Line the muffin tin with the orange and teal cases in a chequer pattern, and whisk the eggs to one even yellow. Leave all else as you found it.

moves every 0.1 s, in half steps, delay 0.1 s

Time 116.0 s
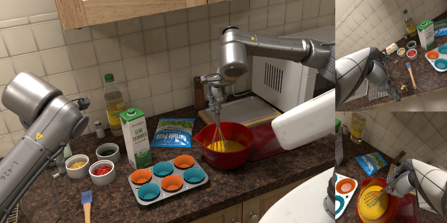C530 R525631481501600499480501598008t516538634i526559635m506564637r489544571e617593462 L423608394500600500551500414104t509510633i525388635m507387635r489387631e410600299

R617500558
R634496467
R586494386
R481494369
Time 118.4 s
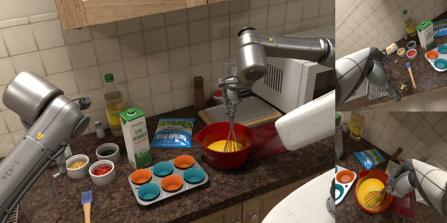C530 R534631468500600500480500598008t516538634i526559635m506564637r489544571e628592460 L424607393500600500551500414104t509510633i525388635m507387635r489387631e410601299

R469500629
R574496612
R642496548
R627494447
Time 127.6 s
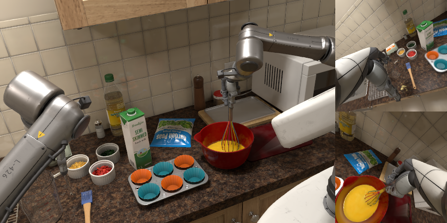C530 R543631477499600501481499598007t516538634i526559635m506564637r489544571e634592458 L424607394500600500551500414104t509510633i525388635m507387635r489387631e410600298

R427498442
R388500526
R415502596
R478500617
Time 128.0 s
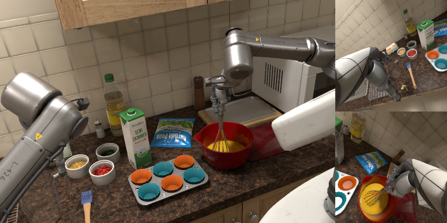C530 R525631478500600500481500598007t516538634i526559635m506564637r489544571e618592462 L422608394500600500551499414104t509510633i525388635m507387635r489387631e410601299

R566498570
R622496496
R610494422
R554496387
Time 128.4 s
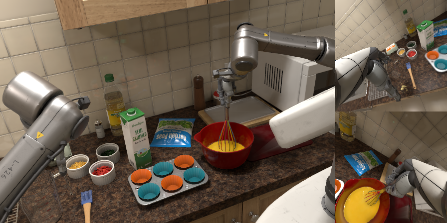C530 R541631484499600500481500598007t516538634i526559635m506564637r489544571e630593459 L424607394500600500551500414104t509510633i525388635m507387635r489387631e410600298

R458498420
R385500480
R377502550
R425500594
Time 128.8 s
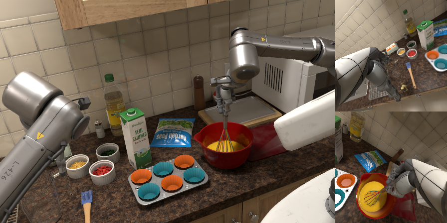C530 R527631475500600500481500598007t516538634i526559635m506564637r489544571e618592462 L423608394500600500551499414104t509510633i525388635m507387635r489387631e410601299

R528498586
R614496542
R638494473
R598496421
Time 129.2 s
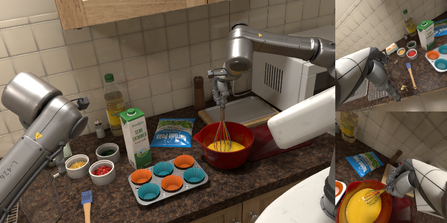C530 R541631484499600500481500598007t516538634i526559635m506564637r489544571e633593458 L424607394500600500551500414104t509510633i525388635m507387635r489387631e410600298

R495498410
R405500433
R364500493
R389500552
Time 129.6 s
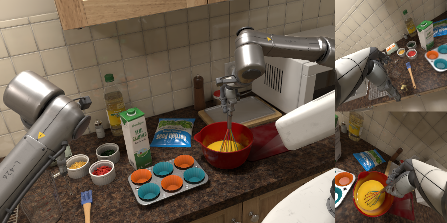C530 R533631471499600501481499598007t516538634i526559635m506564637r489544571e627591460 L424608394500600500551500414104t509510633i525388635m507387635r489387631e410601299

R485498585
R586496585
R638494533
R626496469
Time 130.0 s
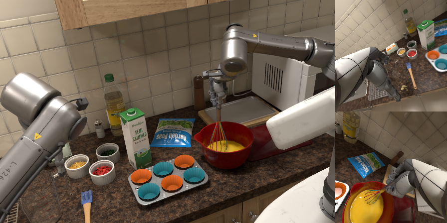C530 R534631486500600500481500598007t516538634i526559635m506564637r489544571e623593461 L423608394500600500551500414104t509510633i525388635m507387635r489387631e410600299

R535498414
R441498397
R377498439
R372500501
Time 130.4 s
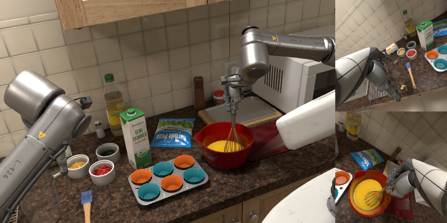C530 R533631470499600501481499598007t516538634i526559635m506564637r489544571e624591461 L423608394500600500551500414104t509510633i525388635m507387635r489387631e410601299

R446500569
R538498606
R612496584
R629496523
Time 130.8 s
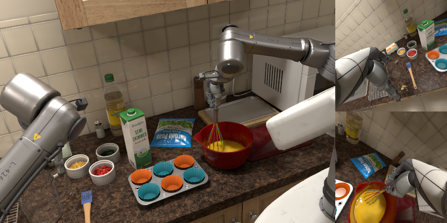C530 R534631487500600500481500598007t516538634i526559635m506564637r489544571e626593460 L423608394500600500551500414104t509510633i525388635m507387635r489387631e410600299

R571496438
R490496381
R415498395e407484523
R386500450
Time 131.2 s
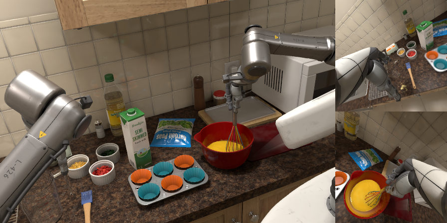C530 R537631470499600501481499598007t516538634i526559635m506564637r489544571e628591460 L424607394500600500551500414104t509510633i525388635m507387635r489387631e410601299

R430500532498500498500
R499500588
R547496565
R554496507
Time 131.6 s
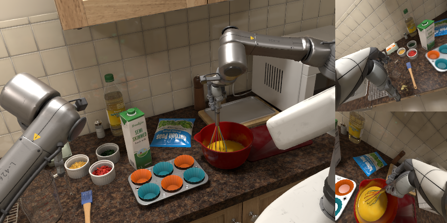C530 R529631480501600500481500598007t516538634i526559635m506564637r489544571e620591461 L423608394500600500551500414104t509510633i525388635m507387635r489387631e409600299

R531496480
R509496486
hold
R500500502
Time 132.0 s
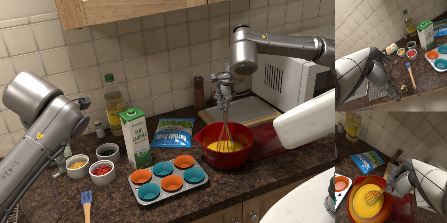C530 R534631478500600500481500598007t516538634i526559635m506564637r489544571e626591460 L423608394500600500551500414104t509510633i525388635m507387635r489387631e410600298

hold
hold
R506496498
hold
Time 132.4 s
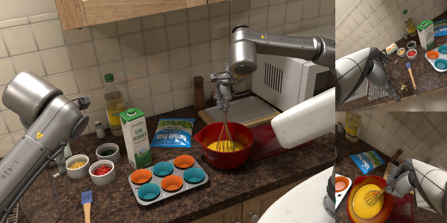C530 R534631478500600500481500598007t516538634i526559635m506564637r489544571e626591460 L423608394500600500551500414104t509510633i525388635m507387635r489387631e410600298

R504498498
hold
hold
hold
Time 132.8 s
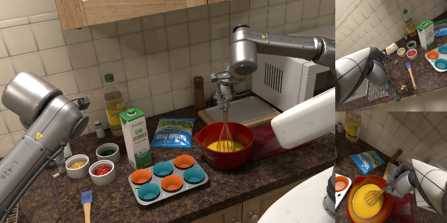C530 R535631478500600500481500598007t516538634i526559635m506564637r489544571e627591460 L423608394500600500551500414104t509510633i525388635m507387635r489387631e410600298

hold
hold
hold
hold
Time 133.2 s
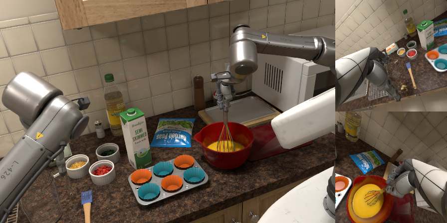C530 R535631478500600500481500598007t516538634i526559635m506564637r489544571e627591460 L423608394500600500551500414104t509510633i525388635m507387635r489387631e410600298

hold
hold
hold
hold
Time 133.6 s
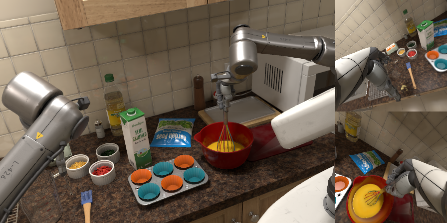C530 R535631478500600500481500598007t516538634i526559635m506564637r489544571e627591460 L423608394500600500551500414104t509510633i525388635m507387635r489387631e410600298

hold
hold
hold
hold
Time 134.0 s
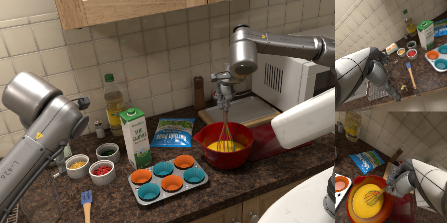C530 R535631478500600500481500598007t516538634i526559635m506564637r489544571e627591460 L423608394500600500551500414104t509510633i525388635m507387635r489387631e410600298

hold
hold
hold
hold
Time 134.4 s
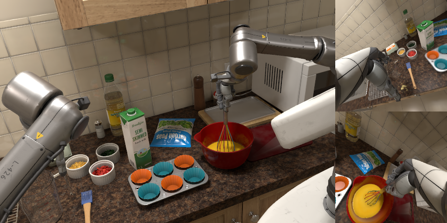C530 R535631478500600500481500598007t516538634i526559635m506564637r489544571e627591460 L423608394500600500551500414104t509510633i525388635m507387635r489387631e410600298

hold
hold
hold
hold
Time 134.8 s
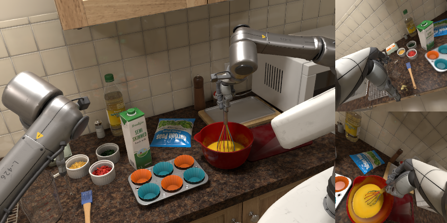C530 R535631478500600500481500598007t516538634i526559635m506564637r489544571e627591460 L423608394500600500551500414104t509510633i525388635m507387635r489387631e410600298

hold
hold
hold
hold
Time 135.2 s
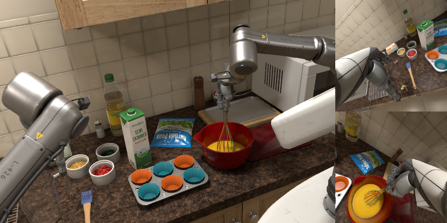C530 R535631478500600500481500598007t516538634i526559635m506564637r489544571e627591460 L423608394500600500551500414104t509510633i525388635m507387635r489387631e410600298

hold
hold
hold
hold
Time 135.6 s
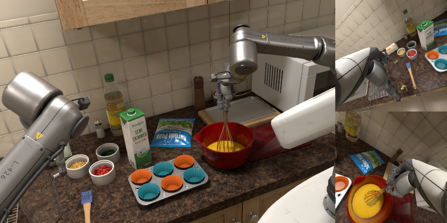C530 R535631478500600500481500598007t516538634i526559635m506564637r489544571e627591460 L423608394500600500551500414104t509510633i525388635m507387635r489387631e410600298

hold
hold
R481498473
R473500448500498500500
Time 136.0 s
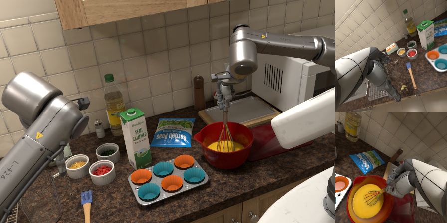C530 R534631477500600500481500598007t516538634i526559635m506564637r489544571e625591460 L424608394500600500551500414104t509510633i525388635m507387635r489387631e410600298

R527498449
R591498479
R589498555
R536498620
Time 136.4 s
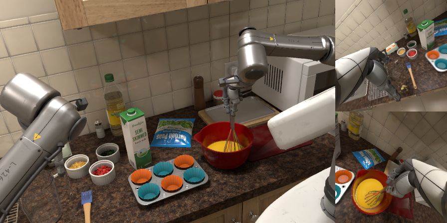C530 R542631471500600501480499598007t516538634i526559635m506564637r489544571e632590458 L423608394501600500551500414104t509510633i525388635m507387635r489387631e410600298

R440500611
R369502549
R375498447
R437494372
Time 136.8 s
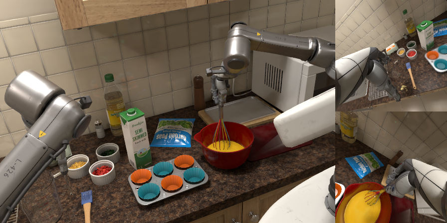C530 R526632485500600499480501598007t516538634i526559635m506564637r489544571e618593462 L423608395500600499551499414104t509510633i525388635m507387635r489387631e410600299

R543492370
R622494424
R635500525
R590502609
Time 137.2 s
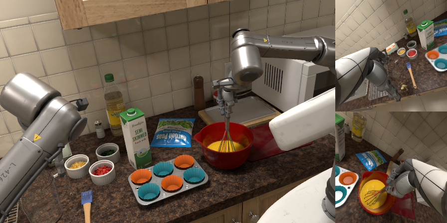C530 R539631468499600501480498598007t516538634i526559635m506564637r489544571e626591460 L424607393500600500551500414104t509510633i525388635m507387635r489387631e410600298

R489502632
R401500597
R366498499
R391496408
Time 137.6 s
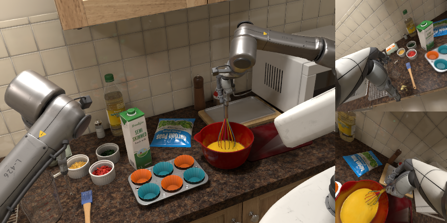C530 R529632488500600498480502598007t516538634i526559635m506564637r489544571e621594462 L423608395500600499551499414104t509510633i525388635m507387635r489387631e410600299

R485492365
R578492382
R634498469
R629502563
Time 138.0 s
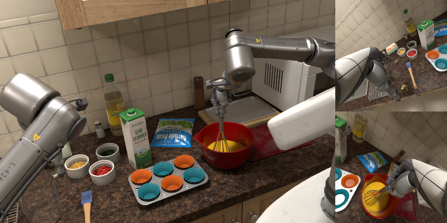C530 R537631468499600502480498598007t516538634i526559635m506564637r489544571e628591459 L423607393500600500551500414104t509510633i525388635m507387635r489387631e410600298

R547502625
R453500628
R381500554
R364498463
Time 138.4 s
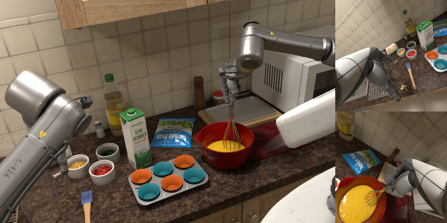C530 R538631490500600499480501598007t516538634i526559635m506564637r489544571e632594459 L424608395500600500551500414104t509510633i525388635m507387635r489387631e410600298

R428494384
R519492359
R609494418
R644498504
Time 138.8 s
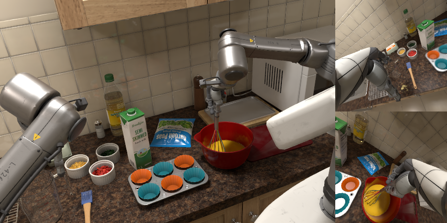C530 R529631468500600501480499598007t516538634i526559635m506564637r489544571e618592462 L423608394500600500551500414104t509510633i525388635m507387635r489387631e410600298

R597502591
R515500637
R419500602
R362500525
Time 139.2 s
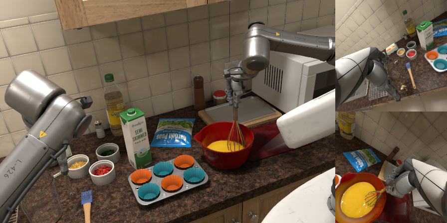C530 R543631487500600499480501598007t516538634i526559635m506564637r489544571e635593458 L424607394500600500551500414104t509510633i525388635m507387635r489387631e410600298

R386498424
R459494364
R562492379
R631494443
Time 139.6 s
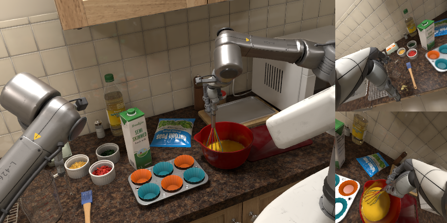C530 R525631472500600500480500598007t516538634i526559635m506564637r489544571e616593462 L422608394500600500551500414104t509510633i525388635m507387635r489387631e410600298

R628500545
R572502618
R471502627
R390500580
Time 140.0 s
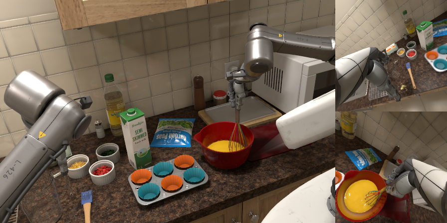C530 R545631483499600500480500598007t516538634i526559635m506564637r489544571e636593457 L424607394500600500551500414104t509510633i525388635m506387635r489387631e410600298

R367498481
R403496395
R505492364
R596492393
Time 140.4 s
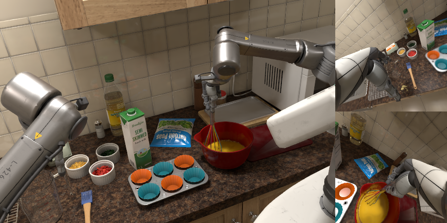C530 R523632476500600500480500598007t516538634i526559635m506564637r489544571e616594463 L422608394500600500551499414104t509510633i525388635m507387635r489387631e410600298

R637496487
R618502578
R529502628
R436500619
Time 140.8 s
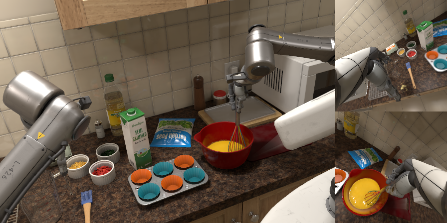C530 R546631478499600500480499598007t516538634i526559635m506564637r489544571e636593458 L424607394500600500551500414104t509510633i525388635m507387635r489387631e410600299

R372500537
R369498443
R445494375
R541492364
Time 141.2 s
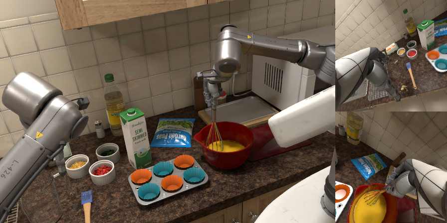C530 R523632477501600500480500598007t516538634i526559635m506564637r489544571e616594463 L422608394500600500551499414104t509510633i525388635m507387635r489387631e410600298

R620494434
R641498521
R571502588
R485502603
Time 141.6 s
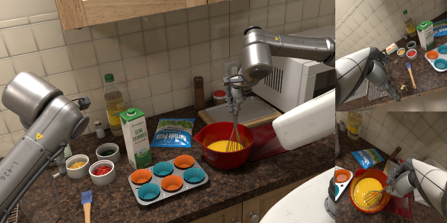C530 R545631476499600501480499598007t516538634i526559635m506564637r489544571e636593458 L425607394500600500551500414104t509510633i525388635m507387635r489387631e410600299

R439500547
R443498477
R472494456
hold
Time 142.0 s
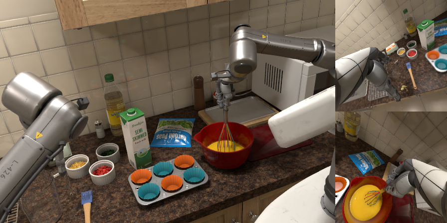C530 R534631480500600500480500598007t516538634i526559635m506564637r489544571e628594460 L423608395500600500551499414104t509510633i525388635m507387635r489387631e410600299

R506498496
hold
hold
hold
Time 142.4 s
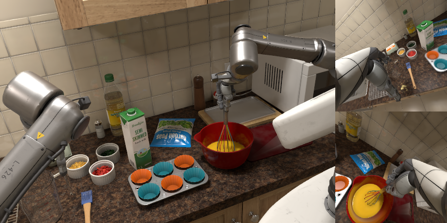C530 R535631479500600500480500598007t516538634i526559635m506564637r489544571e626594461 L424608394500600500551500414104t509510633i525388635m507387635r489387631e410600298

R498498496
R496498498
hold
R500498500
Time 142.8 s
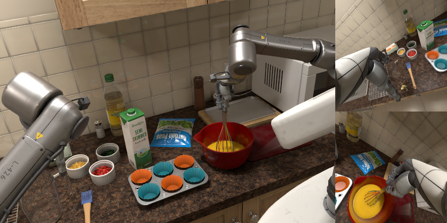C530 R534631478500600500480500598007t516538634i526559635m506564637r489544571e626594461 L423608394500600500551500414104t509510633i525388635m507387635r489387631e410600298

hold
hold
hold
hold
